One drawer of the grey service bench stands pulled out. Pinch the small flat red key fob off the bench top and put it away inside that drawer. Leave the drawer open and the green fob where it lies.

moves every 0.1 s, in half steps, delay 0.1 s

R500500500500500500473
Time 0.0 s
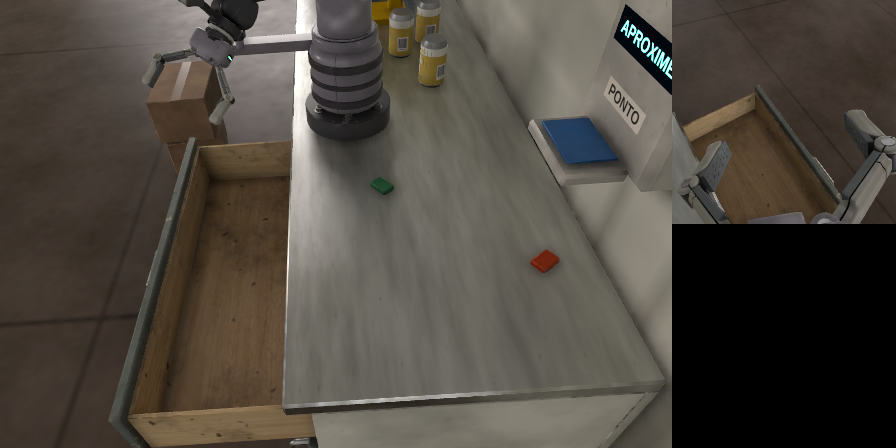C545 R443586397448557436415462536092

R513504498504498498500
R531512495510496495500
R553522493516490490500
R573530492523484486500
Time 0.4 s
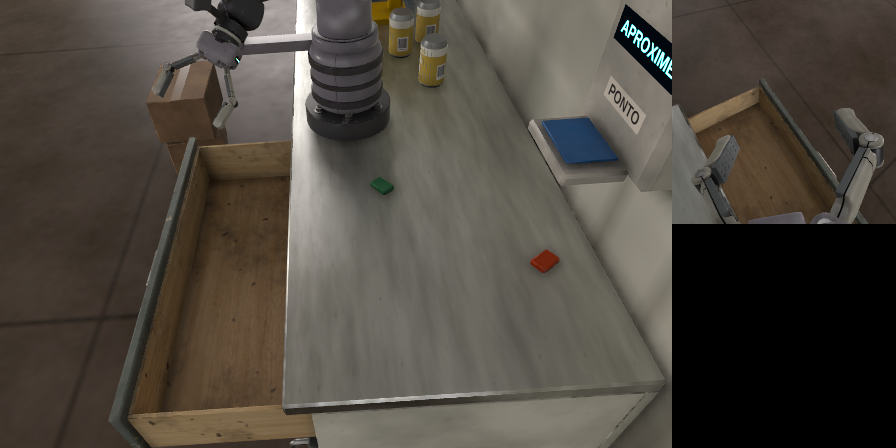C545 R448588396451561438413463532076

R582534491523480483500
R584536491523476480500
R580536493520474480500
R577534493517472480500
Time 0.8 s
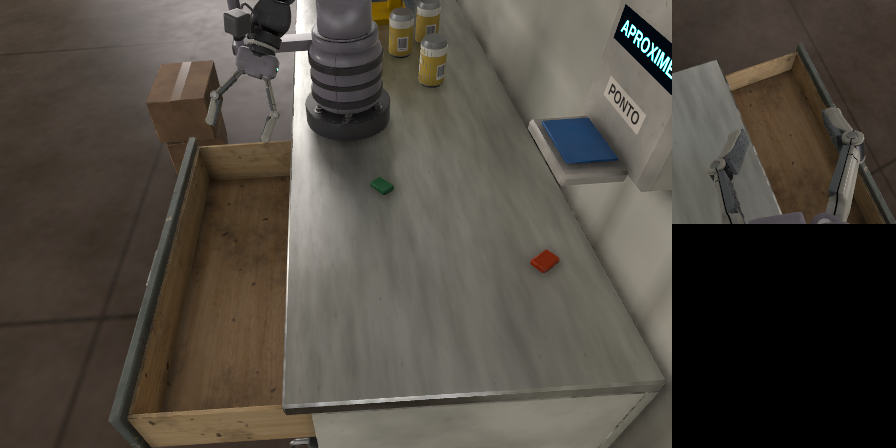C545 R465595394469576443405471512065

R577534493513470479500
R576534492511470478500
R575536493510470479500
R575538496508468478500
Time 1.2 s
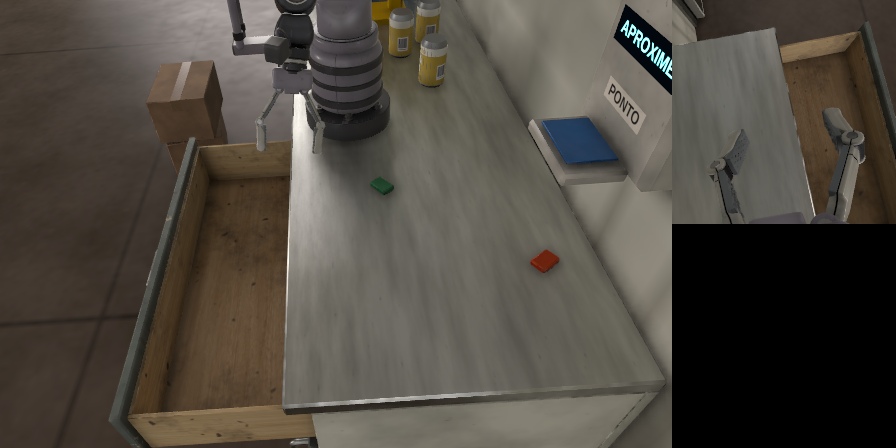C545 R482603393494584446402486489065

R579538497506468478500
R583540495500468479500
R586544498497470479500
R592548500497470479500
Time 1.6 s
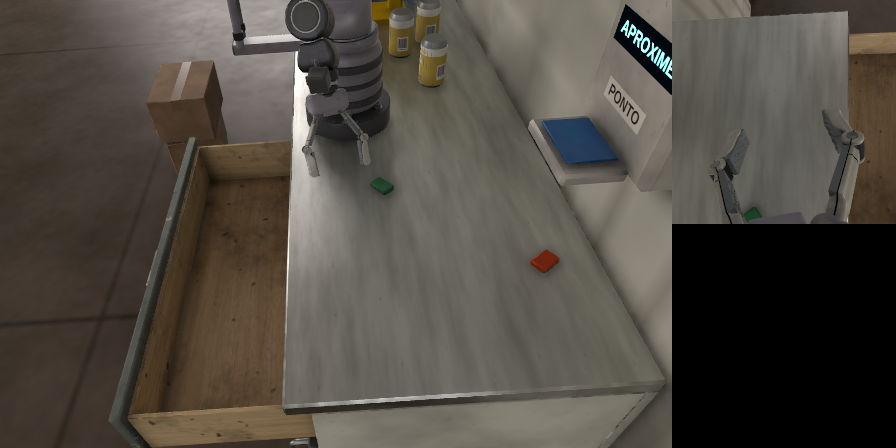C545 R499611392519584450406501466065

R597552501496472480500
R597552501493474483500
R597554504489476485500
R595554506488480487500
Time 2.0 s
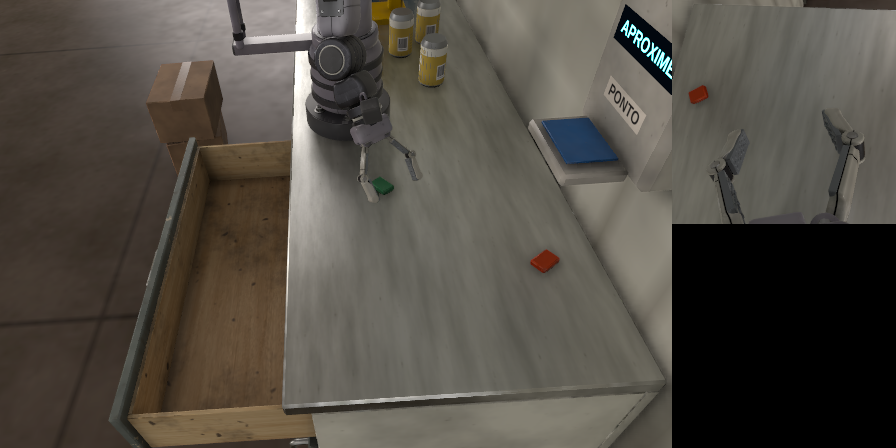C545 R520622392540578452415511448065

R594558507488484490500
R593558509488486492500
R592558510485488493500
R592558513484488494500
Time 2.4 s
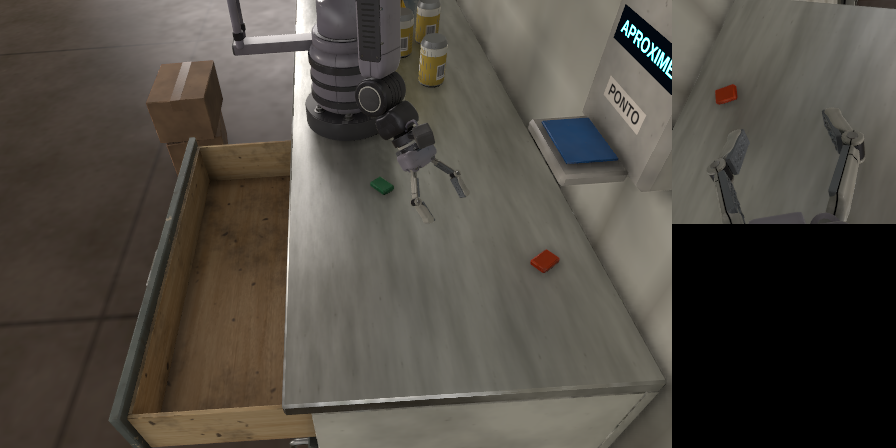C545 R540634393551571451423512437065

R592558513483488496500
R592558513481490494500
R588556515481492494500
R580552514483494496500
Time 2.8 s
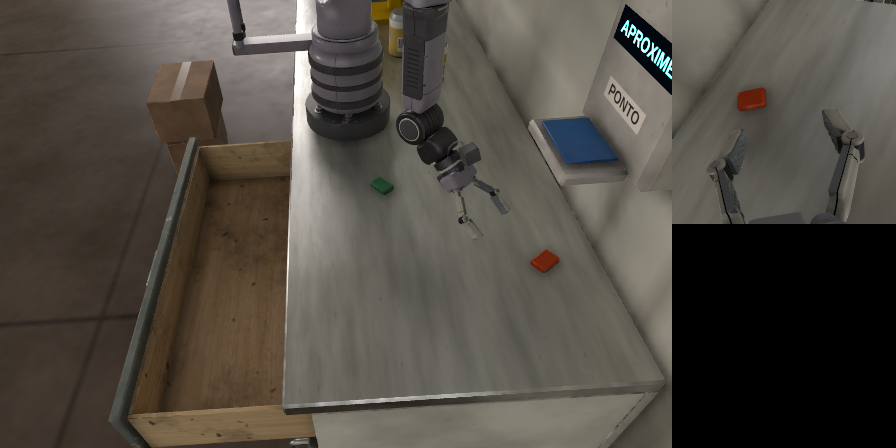C545 R560647396557561446428506430065

R566542512487494497500
R546530508490496496500
R524514505493498499500
R510506504
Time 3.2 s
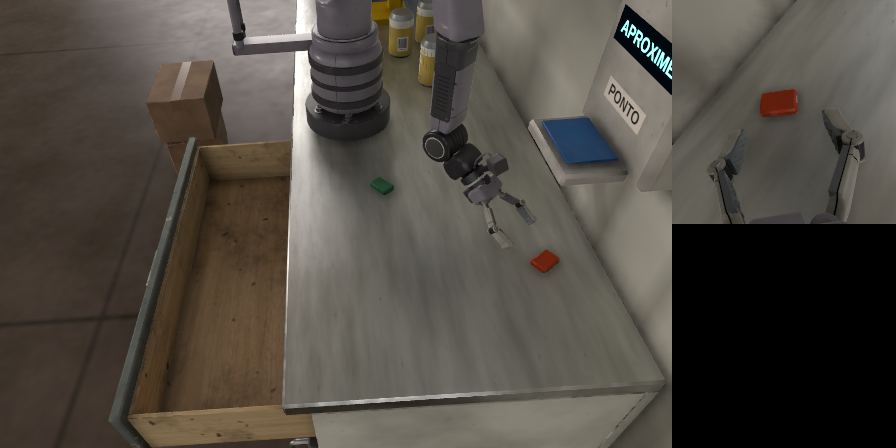C545 R572655398561555442431500428065

hold
hold
R501500498
R512506489
R525514480500500497500
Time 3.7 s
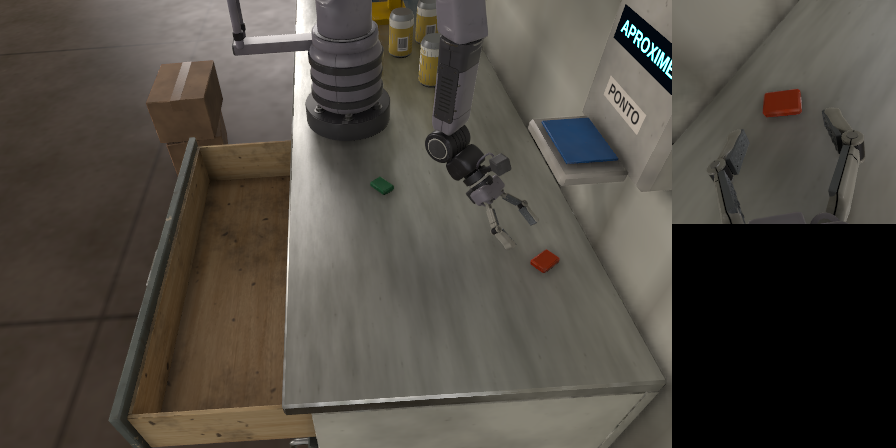C545 R573655398561555442431500428065

R535524472498500496500
R539530467497500495471
R531528474
R517522486
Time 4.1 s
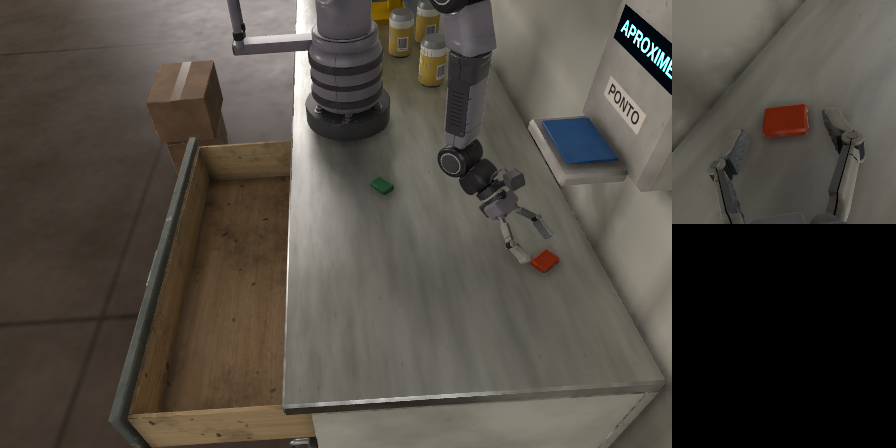C545 R580660392562552442431501427065

R508514494
hold
hold
hold
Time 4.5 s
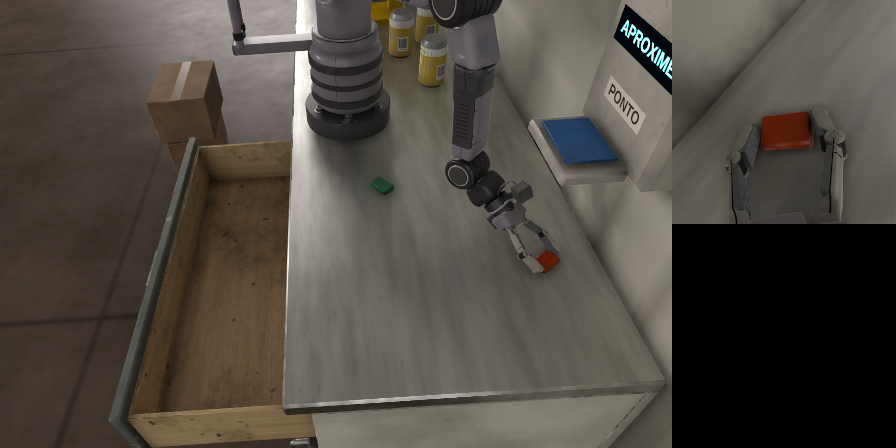C545 R582663390562552441431501427046

R499500502
R499496502
R494484500
R490470499
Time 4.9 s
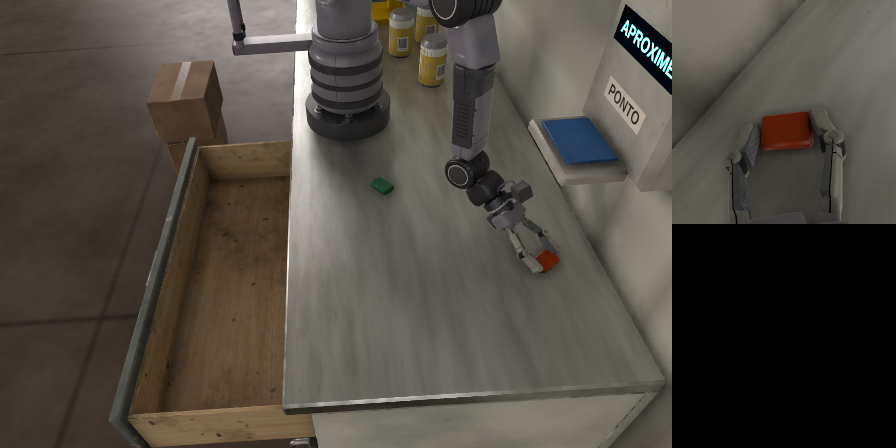C545 R582663390562552441431501427045

R475464502
R462466504
R462476504
R472488502
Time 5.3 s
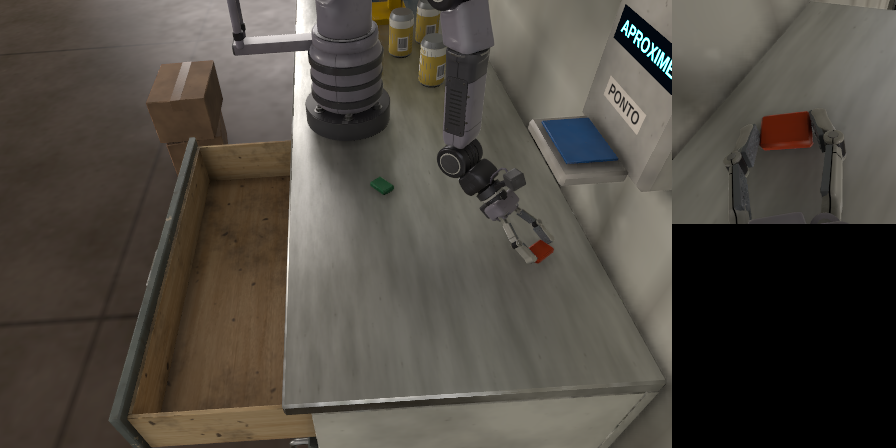C545 R577656391562552441431501427045

R486496501
R496498499
R500500500
hold
R497500500
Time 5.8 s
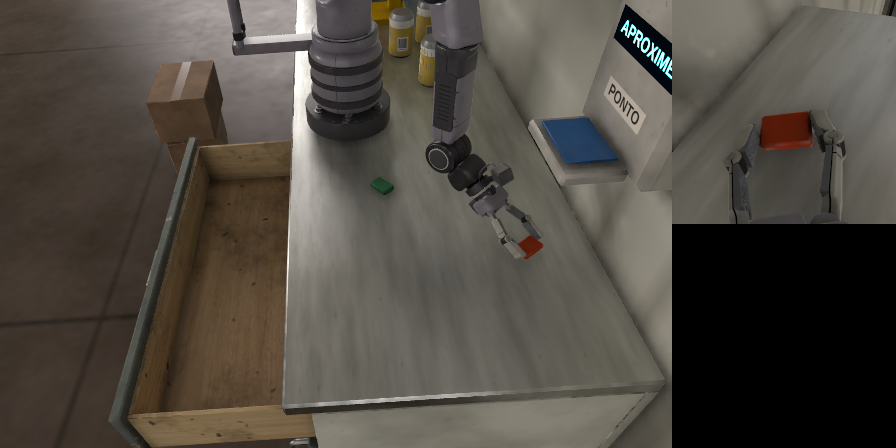C545 R573654391562552441431501427045

R477496499
R453488494
R426482491500502500500
R403480490500504500500
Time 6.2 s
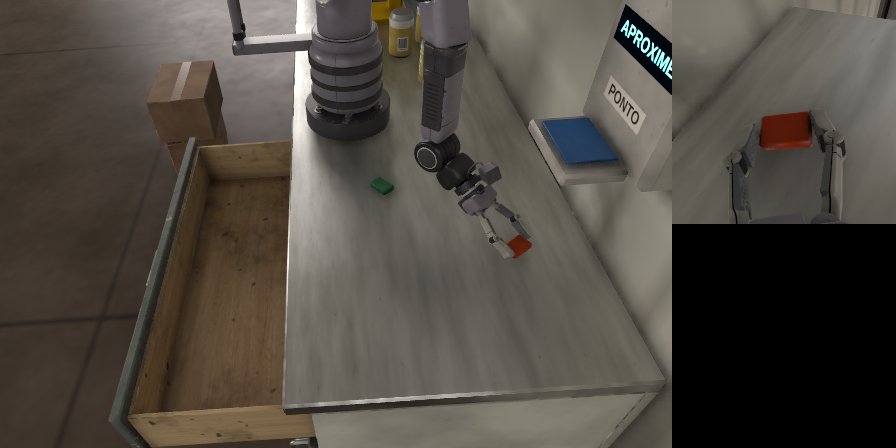C545 R566653390562552441431501428045

R392480491500506500500
R390480490500506500500
R390482490500508500500
R387484490502508501500
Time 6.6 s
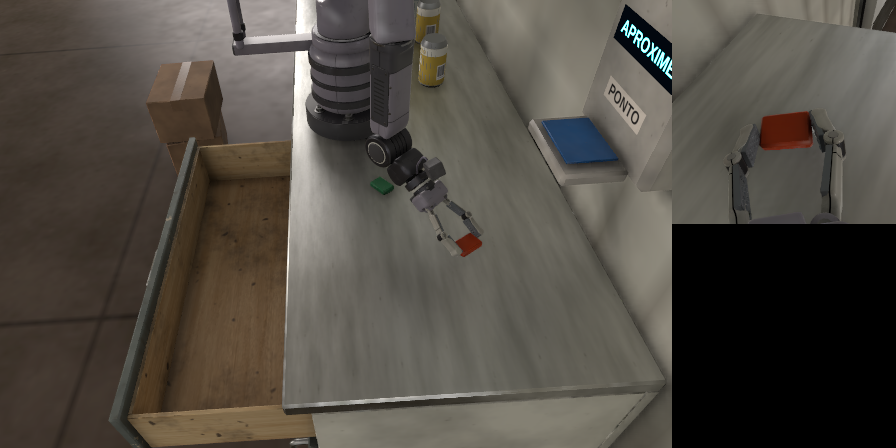C545 R543648389560552439428501431045

R387486490500508500500
R387488490500508500500
R389490491500510500500
R386492491500510500500
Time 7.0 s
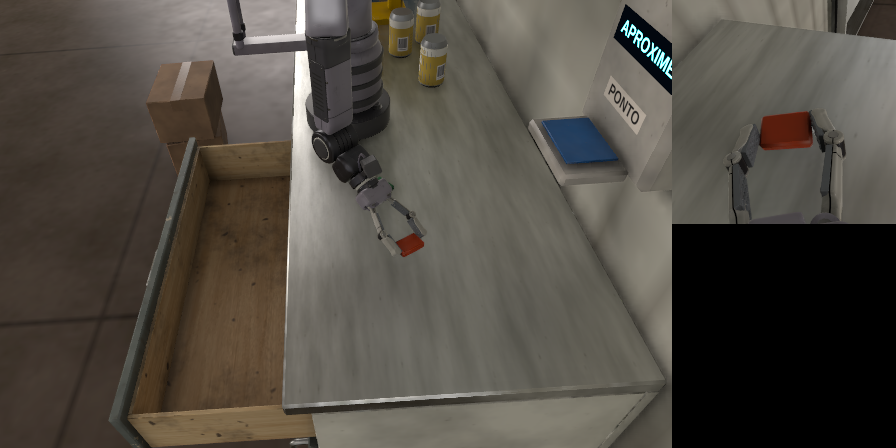C545 R519646387556552435424501435045

R387496493500510500500
R387500493500510500500
R387504493499510502500
R389510494499512502500
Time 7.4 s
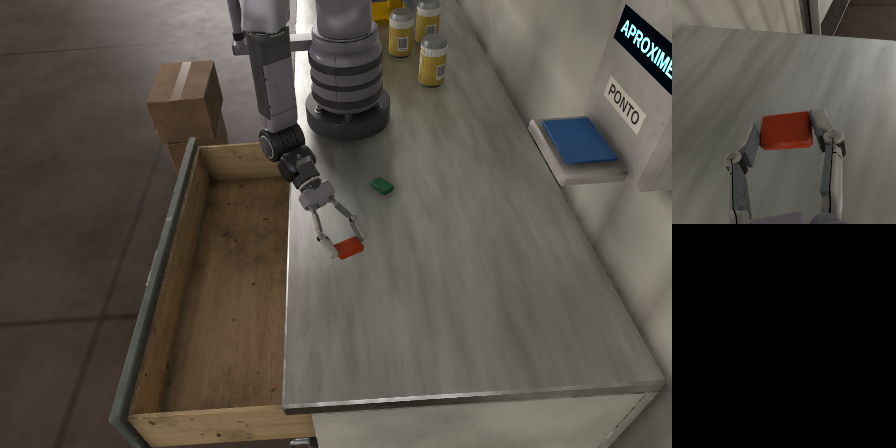C545 R494645385551552431419501441045

R390518495498512499500
R390526495498512499500
R392536497500510500500
R399548497500510500500
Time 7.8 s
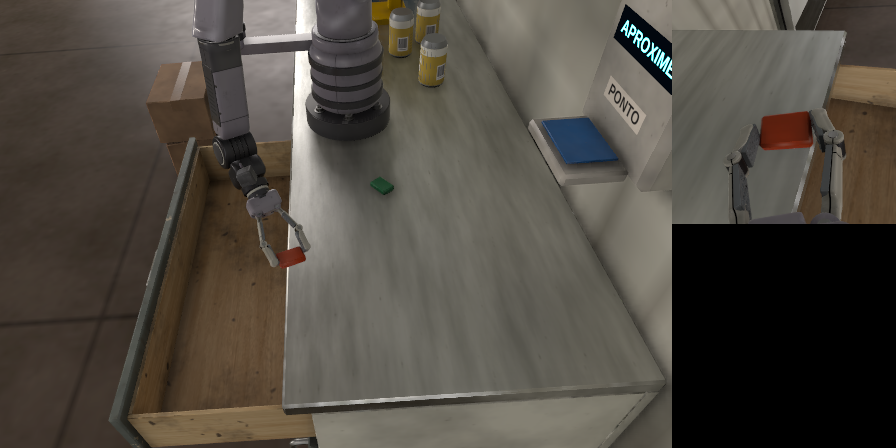C545 R471649385545551427415500448045

R409564498498510499500
R422578499498510499500
R438592499500510500500
R453602499502510501500
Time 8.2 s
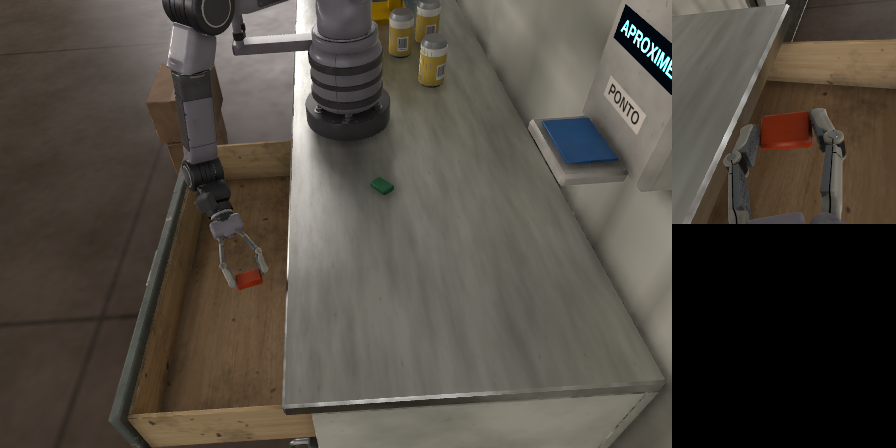C545 R452664384540550424411501454045

R470610501502508501500
R482610503502508501500
R490606502502508501500
R496596502500508503500
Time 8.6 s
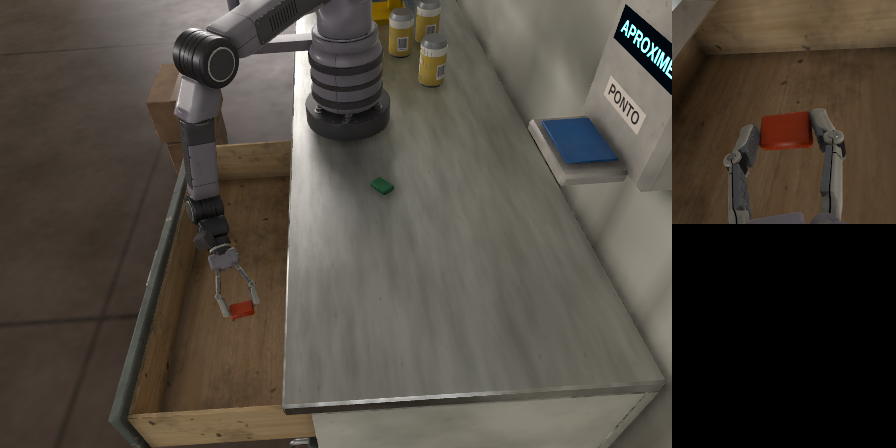C545 R446687385535552422409501459045

R499574502500508503500
R500548500
R500522500500502500500
R500506500
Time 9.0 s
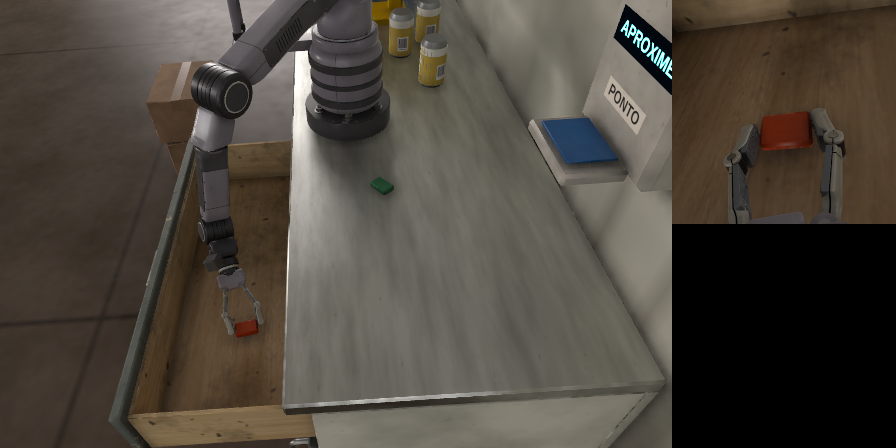C545 R446701385531552421407500463045

hold
hold
R500510500
R500520500
R500518500
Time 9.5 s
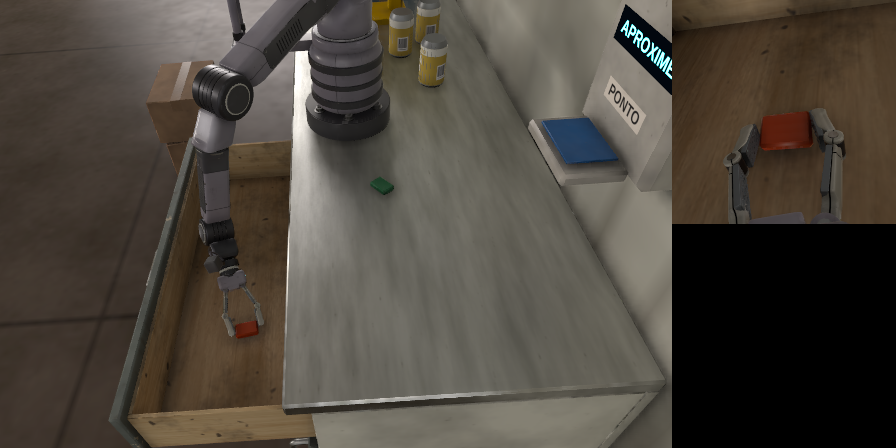C545 R446702385531552420407500463045

R500510500500500500512
hold
hold
hold
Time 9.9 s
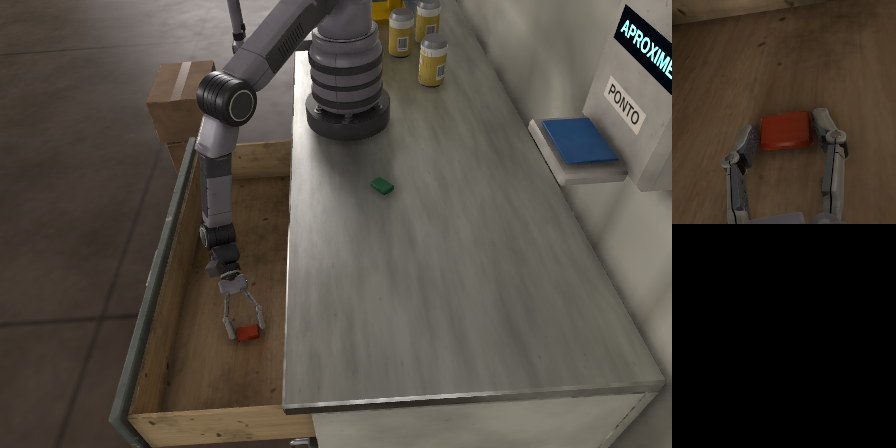C545 R446705385531552420407500463051

R500496500500500500517
R500478500
R500456500
R499426502
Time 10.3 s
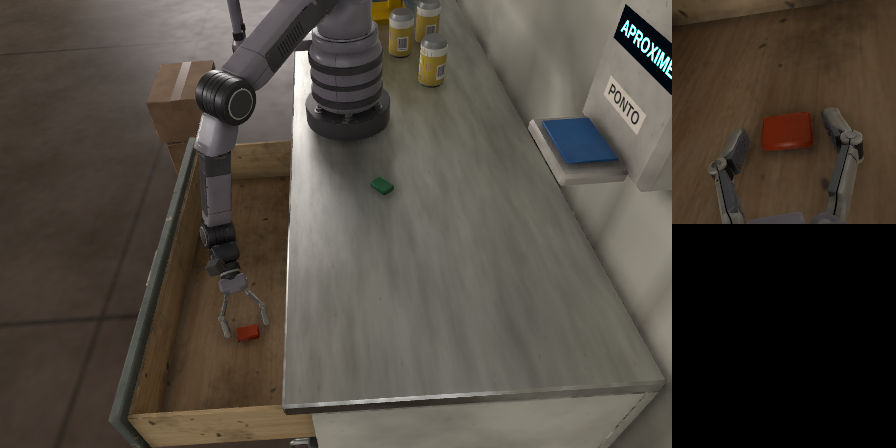C545 R446703385531552420407500463067

R499404504
R498394506
R496394507
R496398507
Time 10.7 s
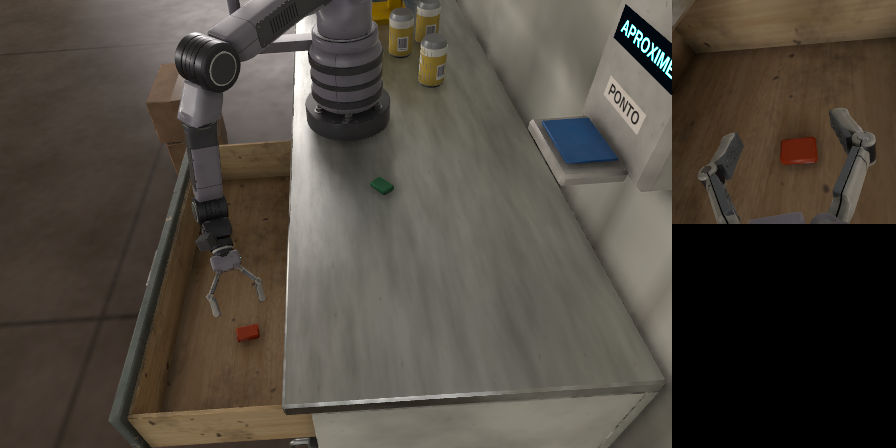C545 R445684386531552420407500464074

R496410507
R498432506
R499456504
R499478502
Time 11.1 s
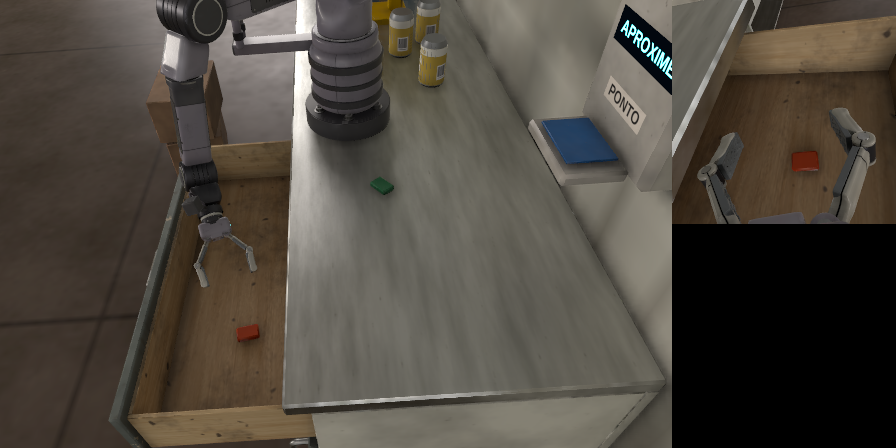C545 R445665387531552420407500464074

hold
R500500500
hold
hold
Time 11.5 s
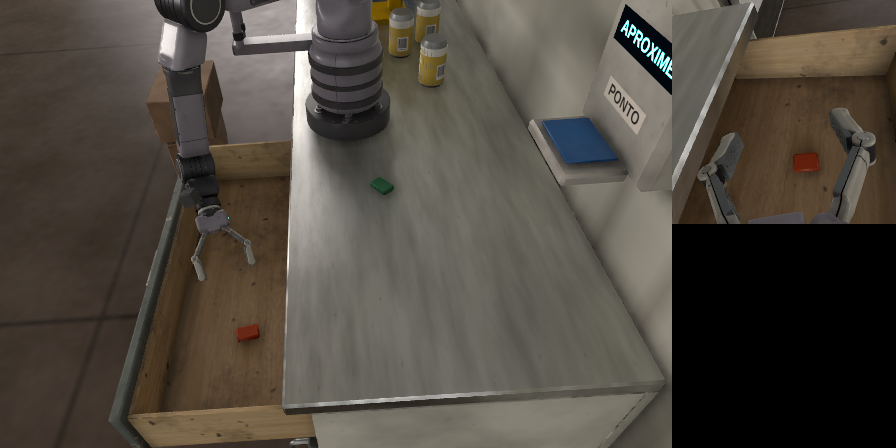C545 R445662387531552420407500463074

hold
hold
hold
hold
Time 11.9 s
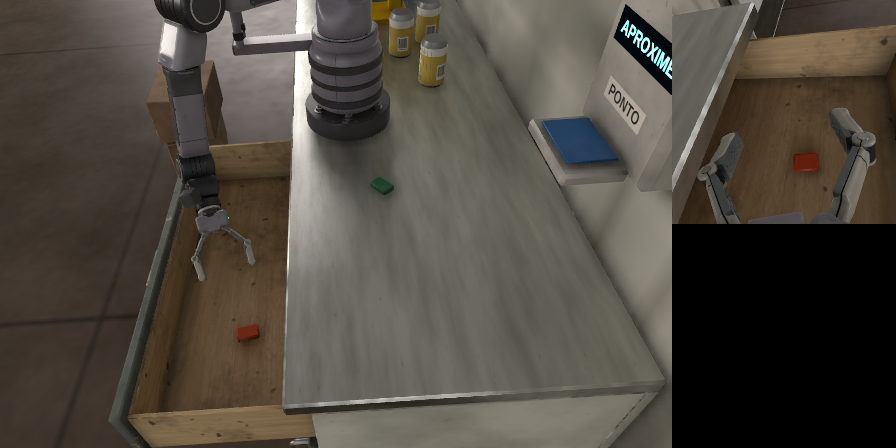C545 R445662387531552420407500463074

hold
hold
hold
hold
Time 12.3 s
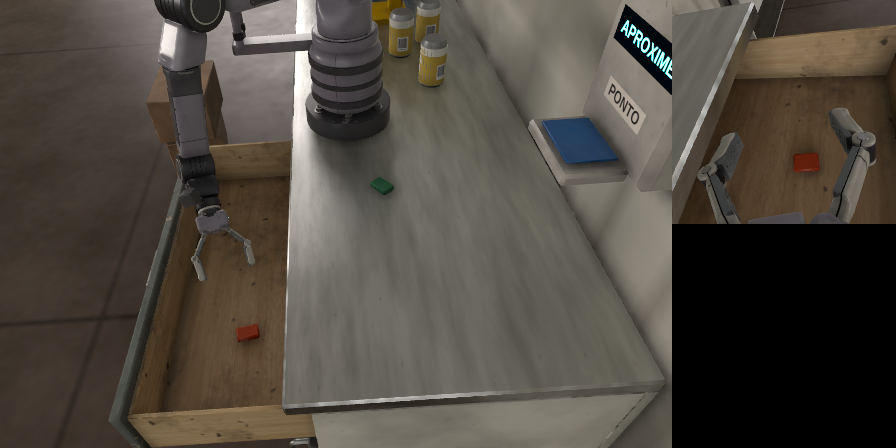C545 R445662387531552420407500463074

done
